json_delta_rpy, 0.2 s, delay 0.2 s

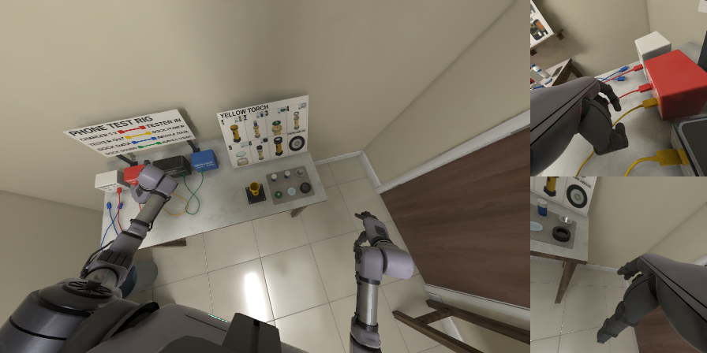R 383 -325 132, 0 0 -100, 100 0 0, 96, tips 15 -12 123, 26 105 124, 5 106 125, -16 106 122, -40 102 103. L 278 608 64, 13 13 -98, 74 -67 1, 11, tips 15 -28 109, 22 -65 110, 5 -43 74, -11 -40 66, -27 -38 59. Base. Head 17 69. Camera 214 17 876, 35 11 -93, 30 -96 0

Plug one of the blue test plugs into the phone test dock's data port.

{"left": {"position": {"x": -25.6, "y": 39.6, "z": 0.3}, "rotation": {"roll": 0.0, "pitch": 0.0, "yaw": 0.3}}}
